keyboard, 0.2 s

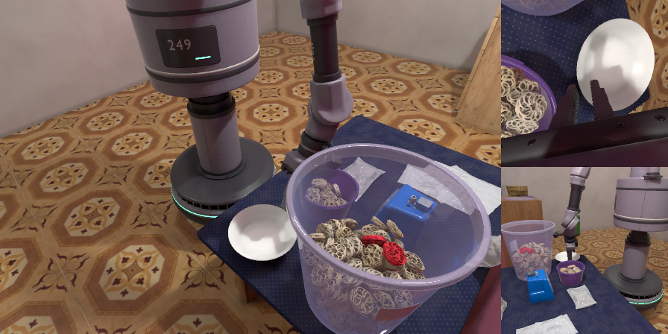R 61 564 512, -32 93 -20, -78 -38 -50, 21. Camera 654, -5 65 76, 100 7 0

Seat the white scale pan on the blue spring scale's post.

> a1 f16 s4
